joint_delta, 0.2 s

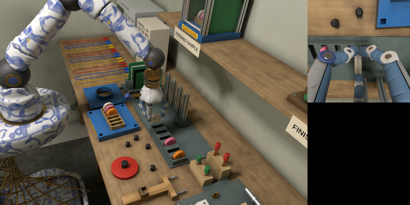R joints -2 36 -33 98 24 53 -102, 506 -186 101, 0 0 -100, 49 87 0, 32, tips 0 -8 146, 6 4 145, -49 29 148. Torso joints 471. Base. Camera 168 -888 737, 36 72 -59, 91 -40 7

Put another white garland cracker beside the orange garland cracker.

R439435471602485466507485t500502499i496499498m504497500 B500500500
